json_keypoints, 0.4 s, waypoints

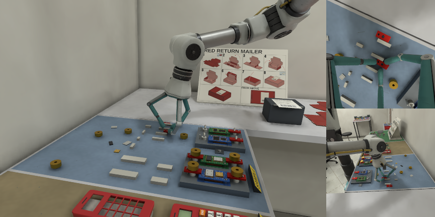R 444 -356 -11, 21 -2 -98, -97 9 -21, 24, tips 0 -19 167, 16 9 167, -16 9 168. Base. Camera 308 315 298, 21 -93 -30, -97 -22 2
{"arm": {"points": [419.0, -353.5, 106.4, 465.4, -357.5, -6.4, 422.2, -353.5, -15.6], "thumb": [0.0, -18.6, 167.0], "index": [15.9, 8.7, 167.0], "middle": [-16.4, 9.4, 167.8]}, "base": [0.0, 0.0, 0.000]}

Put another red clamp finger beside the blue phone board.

{"arm": {"points": [418.0, -352.9, 98.1, 453.4, -355.8, -17.0, 432.2, -353.9, -21.5], "thumb": [0.0, -12.5, 167.5], "index": [10.5, 6.2, 167.5], "middle": [-11.4, 6.3, 167.8]}}
